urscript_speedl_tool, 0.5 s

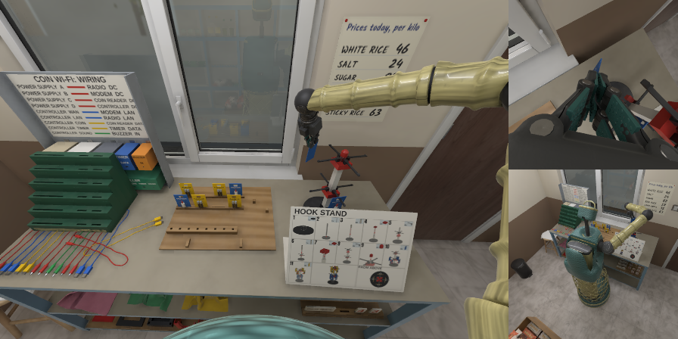R 262 435 732, 33 89 31, 66 2 -75, 1. Base. Camera 772, 0 63 78, 100 0 0

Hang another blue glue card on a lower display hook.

speedl(in_tool([-0.055, 0.051, 0.218, -0.39, 0.00, 0.77]), a=5)
rq_move(255)
set_base([0.000, 0.000, 0.000])
